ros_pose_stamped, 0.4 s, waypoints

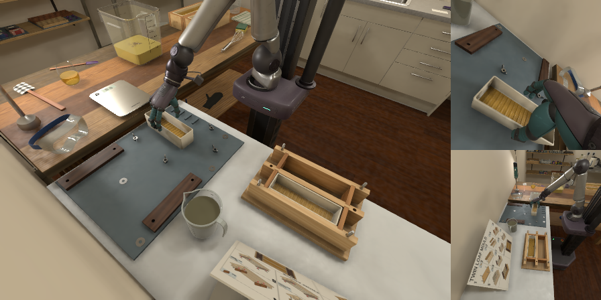R 465 -165 73, 0 0 -100, 100 -5 0, 77, tips 15 1 125, 24 93 125, 6 93 125, -10 40 66, -21 39 59. Base. Camera 848 344 625, -55 -35 -76, -59 81 5
pose: {position: {x: 0.4648, y: -0.1652, z: 0.0732}, orientation: {x: 0.724, y: 0.690, z: 0.000, w: 0.001}}
gripper: {position: 0.0771}
thumb: {thumb_x: 0.0150, thumb_y: 0.0006, thumb_z: 0.1248}
index: {index_x: 0.0239, index_y: 0.0928, index_z: 0.1255}
middle: {middle_x: 0.0058, middle_y: 0.0926, middle_z: 0.1250}
ring: {ring_x: -0.0096, ring_y: 0.0402, ring_z: 0.0656}
little: {little_x: -0.0210, little_y: 0.0386, little_z: 0.0594}
base: {forward: 0.0000, left: 0.0000, turn_left: 0.000}

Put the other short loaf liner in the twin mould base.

pose: {position: {x: 0.4645, y: -0.1652, z: 0.0713}, orientation: {x: 0.724, y: 0.690, z: 0.000, w: 0.001}}
gripper: {position: 0.0717}
thumb: {thumb_x: 0.0150, thumb_y: 0.0036, thumb_z: 0.1248}
index: {index_x: 0.0239, index_y: 0.0878, index_z: 0.1255}
middle: {middle_x: 0.0068, middle_y: 0.0876, middle_z: 0.1250}
ring: {ring_x: -0.0096, ring_y: 0.0402, ring_z: 0.0657}
little: {little_x: -0.0207, little_y: 0.0387, little_z: 0.0594}
